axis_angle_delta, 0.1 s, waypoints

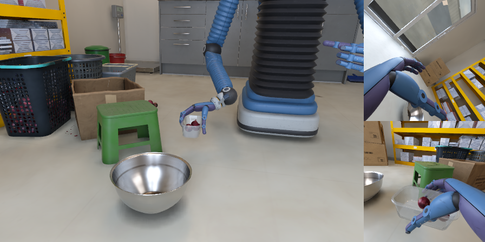R 561 -416 137, 65 -22 -73, -6 -97 24, 92, tips 14 -13 143, 23 96 142, 6 91 142, -11 91 137. L 865 2 516, 3 -99 17, -100 -1 10, 116, tips 15 27 139, 23 -111 142, 6 -111 142, -11 -111 137. Camera 1627 -239 551, -92 -20 -34, -22 98 1

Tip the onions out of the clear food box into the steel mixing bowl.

right position: 2.5 -0.8 2.0; rotation: -0.08 -0.16 -0.98 2.2; gripper: 7.6; thumb: 0.0 1.9 0.5; index: 0.0 -1.3 0.0; middle: 0.0 -0.6 -0.1; ring: 0.1 -0.4 0.1
left position: 0.0 -0.1 0.0
